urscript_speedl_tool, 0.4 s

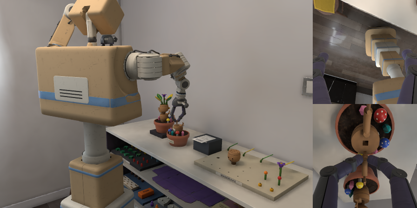R 123 416 1535, -11 98 17, -91 -3 -41, 5, tips 0 -11 145, 0 11 146. L -293 60 1605, 0 100 0, 87 0 -50, 126, tips 0 75 146, 0 -74 147. Base. Camera 565, 0 20 98, 100 1 0

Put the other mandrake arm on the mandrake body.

speedl(in_tool([0.002, 0.001, 0.010, 0.00, 0.00, 0.00]), a=5) # right
rq_move(255) # right
set_thumb([0.000, 0.000, 0.000]) # right
set_index([0.000, 0.000, 0.000]) # right
speedl(in_tool([0.000, -0.001, 0.000, 0.00, 0.00, 0.00]), a=5) # left
rq_move(0) # left
set_thumb([0.000, 0.000, 0.000]) # left
set_index([0.000, 0.000, 0.000]) # left
set_base([0.000, 0.000, 0.000])
